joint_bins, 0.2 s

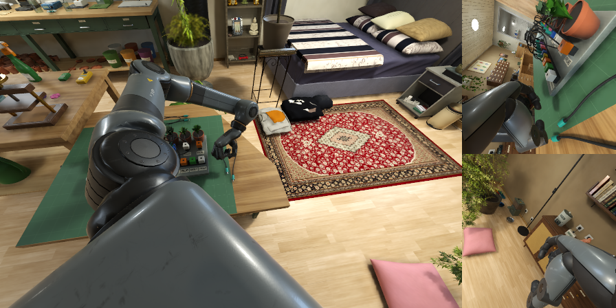R joints 135 94 -131 121 -90 106 -40, 391 -338 298, -1 0 -100, -20 -98 0, 28, tips 17 16 108, 27 77 109, 6 44 75, -13 40 67. L joints 56 75 -86 84 -66 106 -17, 353 313 74, -33 -43 -84, 90 -41 -14, 10, tips 17 -28 108, 26 -64 109, 6 -44 75, -13 -40 67. Torso joints 618. Base. Head 43 54. Camera 103 50 622, 42 40 -81, 68 -73 0

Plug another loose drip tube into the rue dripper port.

128 128 128 128 128 128 128 74 128 128 128 128 128 128 128 128 128 128 128 128 126 129 128 128 132 127 129 27 128 128 128 128 128 128 128 128 128 128 128 128 128 128 128 128 128 128
